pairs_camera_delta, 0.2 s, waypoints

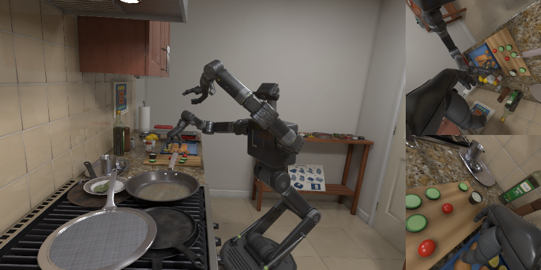R -191 78 1607, -5 97 22, -86 7 -50, 48, tips 15 4 124, 15 90 125, 7 44 72, -10 41 62, -21 40 57. L -69 -191 1258, -87 27 41, -49 -35 -80, 66, tips 15 -6 124, 24 -88 125, 6 -87 126, -10 -40 66, -22 -39 60. Base. Camera 1417, 6 -97 -22

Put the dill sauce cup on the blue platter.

R: position x=-47 y=+5 z=-34 rotation rx=+0.0 ry=+0.0 rz=+0.5 grip=+1 thumb thumb_x=+0 thumb_y=-1 thumb_z=+0 index index_x=+0 index_y=+1 index_z=+0 middle middle_x=+0 middle_y=+0 middle_z=+2 ring ring_x=+0 ring_y=+0 ring_z=+2 little little_x=+0 little_y=-1 little_z=+2 | L: position x=+1 y=-1 z=+0 rotation rx=+0.0 ry=+0.0 rz=+0.1 grip=+1 middle middle_x=+0 middle_y=+0 middle_z=+0 ring ring_x=+0 ring_y=+0 ring_z=+0 little little_x=+0 little_y=+0 little_z=+0 | base forward=+0 left=+0 turn_left=+0.0
